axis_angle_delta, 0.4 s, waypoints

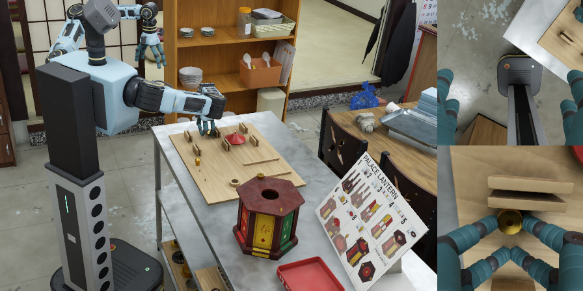R 541 -150 29, 0 1 -100, -50 -87 -1, 19, tips 19 -18 130, 19 18 131, -19 6 127, -19 -6 127. L 441 93 354, 0 0 -100, 0 -100 0, 112, tips 19 66 131, 19 -66 131, -19 -66 131, -19 66 131. Base. Camera -1047 -1258 1126, 72 47 -52, 57 -82 5

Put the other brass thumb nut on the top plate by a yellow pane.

right position: 0.1 -0.1 1.8; gripper: 0.5; thumb: 0.0 1.2 -0.4; index: 0.0 -1.9 -0.8; middle: 0.0 -0.6 -0.3; ring: 0.0 0.6 -0.3
left position: 0.0 0.0 0.0; rotation: 0.64 -0.77 0.03 0.1
base: 0.0 0.0 0.0
